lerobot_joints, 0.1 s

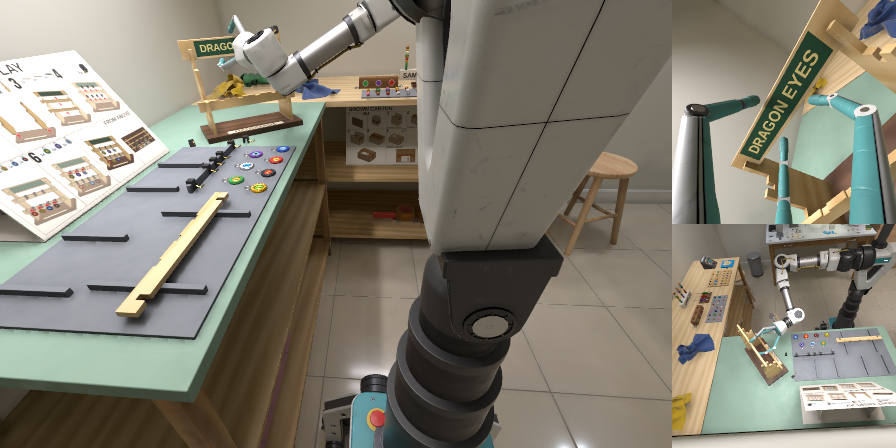R joints 86 98 -110 110 -17 -70 -62, 523 -773 1050, 57 -82 -5, -3 4 -100, 83, tips 0 -48 199, 42 24 199, -42 24 200. Torso joints 300. Base. Camera 118 256 1143, 10 -81 -58, -99 -9 -5
{"j1.pos": 85.7, "j2.pos": 98.1, "j3.pos": -110.3, "j4.pos": 109.6, "j5.pos": -17.1, "j6.pos": -70.2, "j7.pos": -62.0, "grip.pos": 48, "thumb_x.pos": 0.0, "thumb_y.pos": -48.0, "thumb_z.pos": 199.4, "index_x.pos": 41.8, "index_y.pos": 24.1, "index_z.pos": 199.3, "middle_x.pos": -41.6, "middle_y.pos": 23.9, "middle_z.pos": 199.6, "t1.pos": 299.7, "forward.pos": 0.0, "left.pos": 0.0, "turn_left.pos": 0.0}

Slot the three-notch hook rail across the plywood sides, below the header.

{"j1.pos": 85.9, "j2.pos": 99.8, "j3.pos": -110.5, "j4.pos": 114.4, "j5.pos": -17.3, "j6.pos": -73.3, "j7.pos": -63.1, "grip.pos": 48, "thumb_x.pos": 0.0, "thumb_y.pos": -48.0, "thumb_z.pos": 199.0, "index_x.pos": 42.1, "index_y.pos": 23.7, "index_z.pos": 199.5, "middle_x.pos": -41.4, "middle_y.pos": 23.9, "middle_z.pos": 199.6, "t1.pos": 296.5, "forward.pos": 0.0, "left.pos": 0.1, "turn_left.pos": 0.0}
